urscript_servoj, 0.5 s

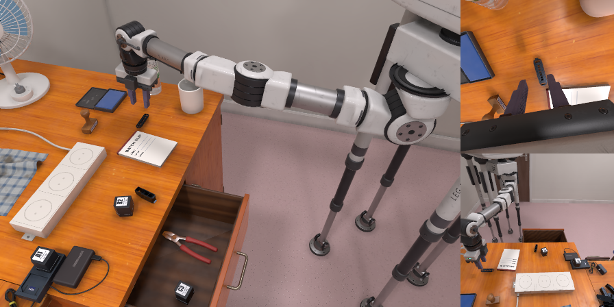R joints 34 98 97 32 82 88 72, 713 -557 828, 7 -7 -99, -68 73 -10, 35. Torso joints 496. Camera 887 336 1486, -34 -61 -72, -87 49 -1
servoj([0.5917, 1.7125, 1.6915, 0.5555, 1.4270, 1.5304, 1.2506])
rq_move(174)
set_torso([0.496])

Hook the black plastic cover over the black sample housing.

servoj([0.6316, 1.6765, 1.7065, 0.4835, 1.4461, 1.4904, 1.2391])
